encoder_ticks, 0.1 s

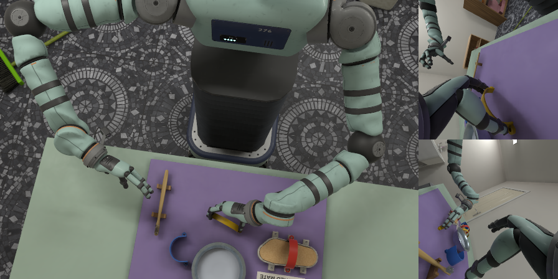R joints 60 90 -71 110 15 31 32, 507 -226 161, 50 50 -71, 16 75 64, 81, tips 13 -11 103, 18 89 104, 4 90 106. L joints 58 32 -45 86 97 -69 -48, 543 12 35, 39 -14 -91, 28 96 -2, 75, tips 12 2 104, 18 -85 105, 3 -84 105. Torso joints 225. Base. Camera 642 -23 1170, -27 -4 -96, -15 99 0
2731,3068,1236,3296,2218,2402,2413,81,13,-11,103,18,89,104,4,90,106,2706,2415,1532,3028,3155,1259,1501,75,12,2,104,18,-85,105,3,-84,105,225,0,0,2048

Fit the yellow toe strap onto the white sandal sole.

2731,3068,1236,3296,2218,2402,2414,81,13,-10,104,18,89,104,4,89,106,2706,2415,1532,3026,3155,1259,1499,60,13,-18,105,17,-70,107,3,-78,105,225,0,0,2048
